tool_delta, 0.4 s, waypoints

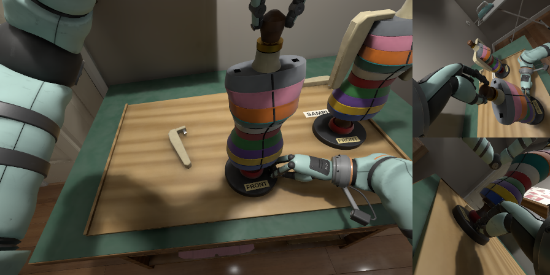R 122 411 229, -61 76 24, -71 -66 26, 0, tips 10 42 102, 18 40 105, 2 45 107. L 70 80 245, 2 100 1, -84 2 -54, 7, tips 1 -26 105, 24 -52 106, 5 -37 59. Base. Head 18 31. Camera 443, -8 75 66, 100 10 0

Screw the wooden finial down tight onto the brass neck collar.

R499493511502501501500t503499501i499494498m501492497 L498498502500500500502t495501500i504497500m500500499 B500500500 E499500
